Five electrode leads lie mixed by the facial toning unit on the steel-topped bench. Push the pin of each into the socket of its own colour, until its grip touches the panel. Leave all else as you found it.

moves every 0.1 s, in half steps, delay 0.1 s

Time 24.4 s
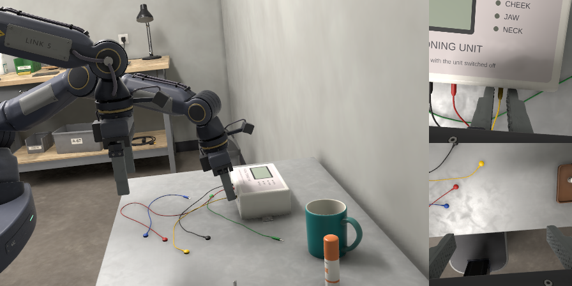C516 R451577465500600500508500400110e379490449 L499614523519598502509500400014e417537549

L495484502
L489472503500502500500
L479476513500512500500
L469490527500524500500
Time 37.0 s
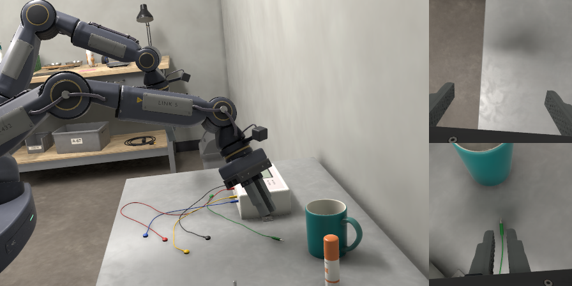C516 R519608484538587467435500424014e422536488 L460590595518598501508500400110e378498594

R505526491
R511550483
R509558487
R503548495
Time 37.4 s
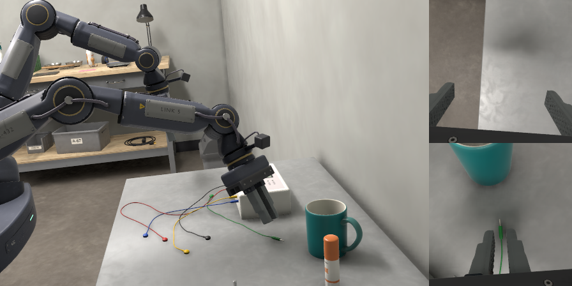C516 R520616482537587467435500424014e425543487 L460590595518598501508500400110e378498594

R498530499
R497518496
hold
hold
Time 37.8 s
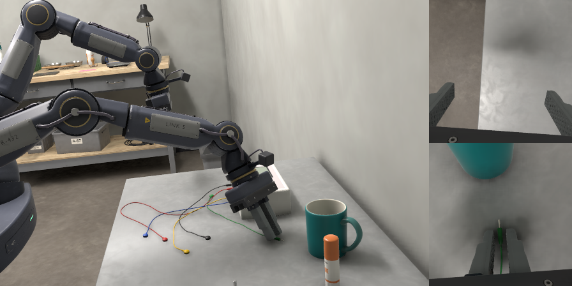C516 R521622482538587467435500424014e425545488 L460590595518598501508500400110e378498594

hold
R498502499500500500486
hold
hold
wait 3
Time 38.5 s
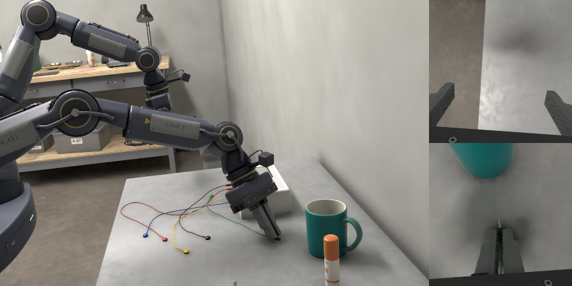C516 R521622482538587467435500424005e425546488 L460590595518598501508500400110e378498594

hold
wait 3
R480484498500498500500
R462468502500492500500
R445448513500484500500
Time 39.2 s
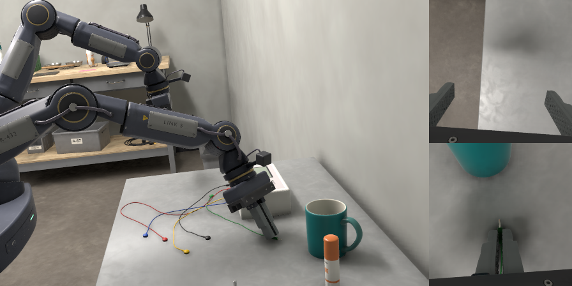C516 R517619482539586468437500422005e422538489 L460590595517598501508500400110e378498594

R435444523500480500500
R432450545500478500500
R437468564500476500500
R447486576500476500500
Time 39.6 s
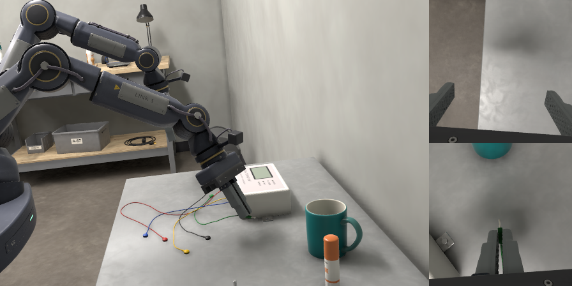C516 R504609492544586475451500413005e411519492 L460590595518598501508500400110e378498594

R449496584500476500500
R451500585499476502500
R454498587500476500500
R460498590500476500500
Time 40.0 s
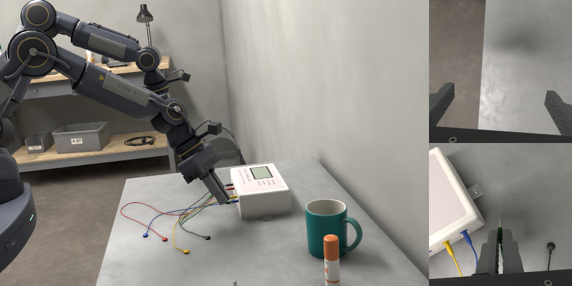C516 R494609511548586484468500405005e403514499 L460590595518598501508500400110e378498594

R467498589500478500500
R473498590502478501500
R478500593502476501500
R483500593500476500500
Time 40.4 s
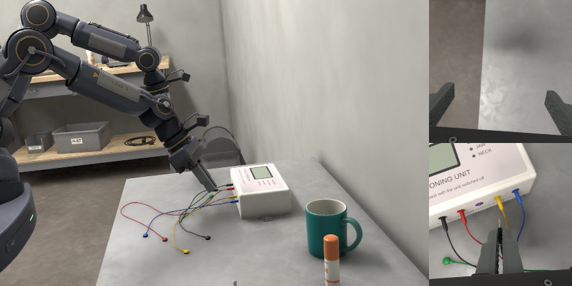C516 R488609531550586492485500401005e400515504 L460590595518598501508500400110e378498594

R488500592501476498500
R503508582501476498500
R521516562500478500500
R528518536502480501500
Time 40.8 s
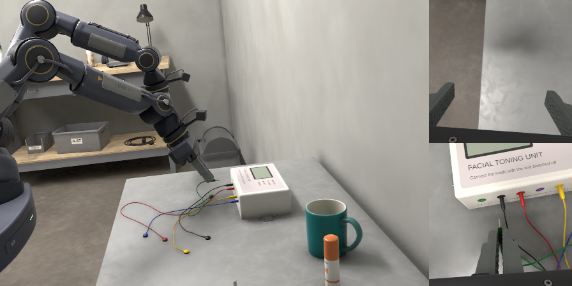C516 R489611549550586500502499400005e402522509 L460590595518598501508500400110e378498594

R527514513503486499500
R516506500501492498500
hold
R498498499
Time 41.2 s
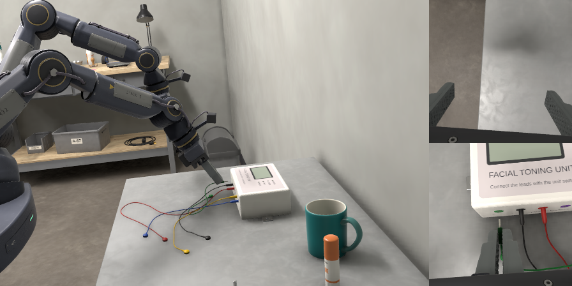C516 R493613550550586505509500400005e406525508 L460590595518598501508500400110e378498594

hold
R501498498
R505498498
R513498498
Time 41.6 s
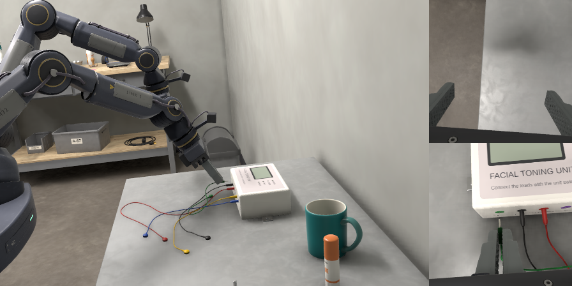C516 R493613551550586504509500400005e406526508 L460590595518598501508500400110e378498594

R513498498
R510496499
R510496499
R512496500
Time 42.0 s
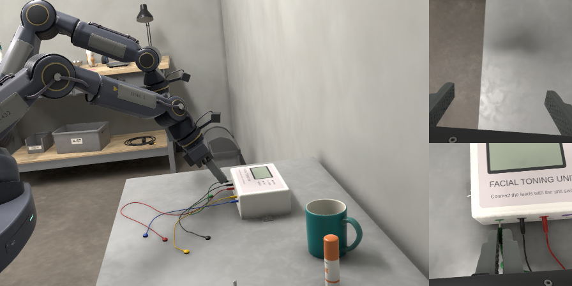C516 R496613551550587504509500400005e408528507 L460590595518598501508500400110e378498594

R516496500
R518496501
R516496500
hold
